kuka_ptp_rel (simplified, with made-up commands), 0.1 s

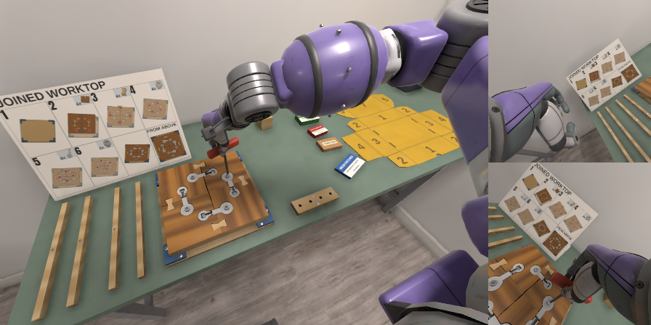R joints 122 48 -108 125 52 -63 74, 478 -96 172, 4 0 -100, 96 27 4, 13, tips 15 30 125, 20 58 126, 4 59 125, -13 58 122. L joints 132 87 -68 110 91 -96 23, 396 401 408, 0 0 -100, -100 0 0, 12, tips 18 -28 106, 18 -66 108, 6 -43 74, -10 -40 65. Torso joints 470. Base. Head -22 49. Camera 139 -29 506, 61 -24 -76, -37 -93 0

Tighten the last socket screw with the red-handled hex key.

R: GRIP(0.0)
L: GRIP(12.4)
